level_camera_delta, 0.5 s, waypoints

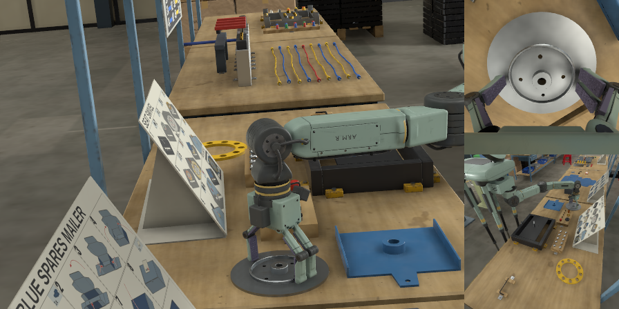R 34 605 1237, 0 100 0, 68 0 -74, 120. Base. Camera 614, -3 29 96, 100 9 0

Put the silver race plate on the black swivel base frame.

R500500500500500500459 B500500500
